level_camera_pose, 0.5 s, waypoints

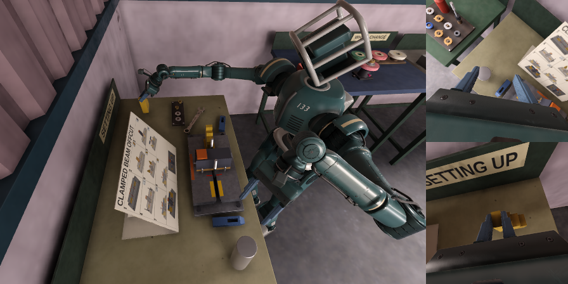R -362 764 981, -65 75 -12, -18 1 98, 19. L 138 533 246, -47 81 -34, -59 0 81, 74. Base. Camera 896, 4 75 66, 100 -5 0
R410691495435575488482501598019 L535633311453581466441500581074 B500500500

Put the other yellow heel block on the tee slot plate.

R437674458455588487471499596000
